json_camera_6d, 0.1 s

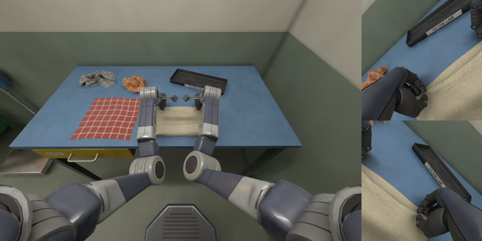R 102 -73 805, -1 60 80, -8 -80 60, 5, tips 17 42 120, 21 59 123, 4 65 123, -13 65 122, -28 67 109. L -105 -73 806, 0 60 80, -9 80 -60, 6, tips 17 -41 120, 20 -60 123, 4 -65 123, -12 -65 121, -27 -67 110. Base. Head 0 52. Camera 1464, 0 -61 -79
{"right": {"position": [0.102, -0.073, 0.805], "rotation": [-0.997, 0.059, -0.054, -0.080, -0.797, 0.599], "gripper": 0.005, "thumb": [0.017, 0.042, 0.120], "index": [0.021, 0.059, 0.123], "middle": [0.004, 0.065, 0.123], "ring": [-0.013, 0.065, 0.122], "little": [-0.028, 0.067, 0.109]}, "left": {"position": [-0.105, -0.073, 0.806], "rotation": [0.996, 0.076, -0.056, -0.095, 0.797, -0.597], "gripper": 0.006, "thumb": [0.017, -0.041, 0.120], "index": [0.020, -0.060, 0.123], "middle": [0.004, -0.065, 0.123], "ring": [-0.012, -0.065, 0.121], "little": [-0.027, -0.067, 0.110]}, "base": [0.000, 0.000, 0.000], "head": [0.000, 0.908]}

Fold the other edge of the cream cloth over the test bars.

{"right": {"position": [0.102, -0.072, 0.805], "rotation": [-0.997, 0.060, -0.054, -0.080, -0.797, 0.599], "gripper": 0.000, "thumb": [0.017, 0.046, 0.118], "index": [0.021, 0.054, 0.122], "middle": [0.004, 0.061, 0.123], "ring": [-0.013, 0.062, 0.122], "little": [-0.027, 0.063, 0.109]}, "left": {"position": [-0.106, -0.071, 0.805], "rotation": [0.996, 0.076, -0.056, -0.095, 0.796, -0.598], "gripper": 0.000, "thumb": [0.017, -0.046, 0.119], "index": [0.020, -0.056, 0.123], "middle": [0.004, -0.061, 0.123], "ring": [-0.012, -0.061, 0.121], "little": [-0.027, -0.063, 0.110]}, "base": [0.000, 0.000, 0.000], "head": [0.000, 0.908]}
